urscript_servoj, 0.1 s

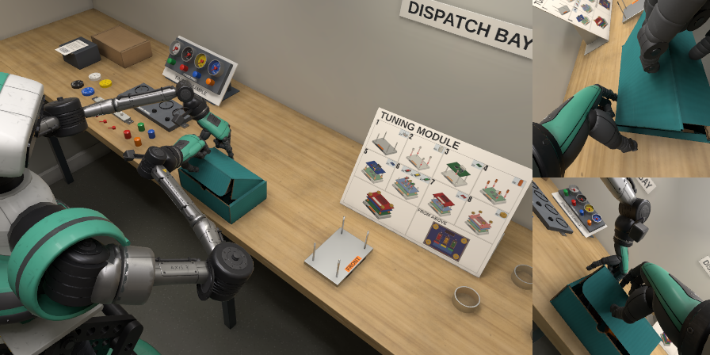R joints 61 27 -71 119 6 -80 56, 503 32 1024, 47 -1 -88, 83 35 44, 23, tips 15 20 124, 15 73 125, 6 44 69, -10 40 62, -21 40 56. L joints 75 26 -67 63 84 -67 -31, 610 86 949, -5 9 -99, -47 88 11, 61, tips 15 5 124, 15 -98 126, 6 -44 74, -10 -40 66, -21 -39 59. Torso joints 298. Base. Camera -103 -790 1886, 54 50 -68, 68 -73 0
servoj([1.0701, 0.4778, -1.2446, 2.0715, 0.1073, -1.3920, 0.9788]) # right
rq_move(193) # right
set_thumb([0.015, 0.020, 0.124]) # right
set_index([0.015, 0.073, 0.125]) # right
set_middle([0.006, 0.044, 0.069]) # right
set_ring([-0.010, 0.040, 0.062]) # right
set_little([-0.021, 0.040, 0.056]) # right
servoj([1.3130, 0.4469, -1.1780, 1.0964, 1.4670, -1.1754, -0.5470]) # left
rq_move(94) # left
set_thumb([0.015, 0.005, 0.124]) # left
set_index([0.015, -0.098, 0.126]) # left
set_middle([0.006, -0.044, 0.074]) # left
set_ring([-0.010, -0.040, 0.066]) # left
set_little([-0.021, -0.039, 0.059]) # left
set_torso([0.298])
set_base([0.000, 0.000, 0.0000])

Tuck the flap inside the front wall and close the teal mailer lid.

servoj([1.0178, 0.5056, -1.3405, 2.0875, -0.1940, -1.3280, 1.0636]) # right
rq_move(237) # right
set_thumb([0.016, 0.025, 0.124]) # right
set_index([0.016, 0.068, 0.124]) # right
set_ring([-0.010, 0.041, 0.060]) # right
set_little([-0.021, 0.040, 0.055]) # right
servoj([1.3142, 0.4453, -1.1776, 1.0930, 1.4680, -1.1766, -0.5492]) # left
rq_move(95) # left
set_middle([0.006, -0.043, 0.074]) # left
